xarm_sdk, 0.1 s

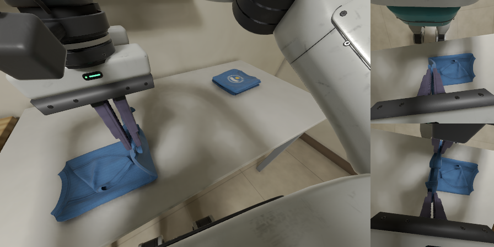R 467 59 964, -5 -1 -100, -17 99 0, 7. L 325 35 964, 0 0 -100, -17 99 0, 8. Base. Head -18 47. Camera 146 -24 1180, 65 -21 -73, -31 -95 0
right.set_servo_cartesian([467.0, 59.1, 963.5, -180.0, -2.7, -170.4])
right.set_gripper_position(44)
left.set_servo_cartesian([324.9, 34.8, 964.0, -180.0, -0.2, -170.5])
left.set_gripper_position(55)
base.move(0.0, 0.0, 0.0)
head.move(-17.9, 47.0)

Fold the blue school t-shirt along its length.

right.set_servo_cartesian([467.8, 48.4, 963.5, -180.0, -2.7, -171.9])
right.set_gripper_position(43)
left.set_servo_cartesian([325.6, 27.2, 964.0, -180.0, -0.2, -172.0])
left.set_gripper_position(50)
base.move(0.0, 0.0, 1.4)
